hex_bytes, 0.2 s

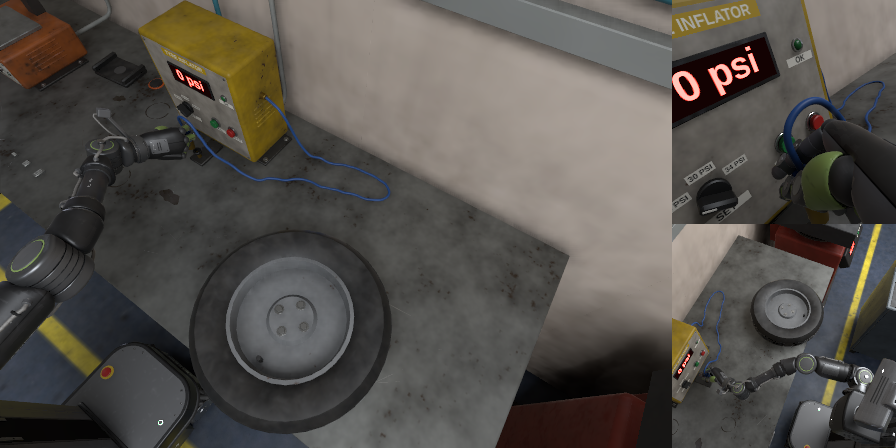R -404 695 690, 2 49 87, 100 0 -3, 0, tips 9 53 109, 24 64 112, 3 68 114, -12 46 56, -25 45 51. Camera 817, 0 87 50, 100 0 0

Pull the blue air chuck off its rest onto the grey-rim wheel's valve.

7F87FD7D6800800800FFF800800800800800800800800800800800800800800800
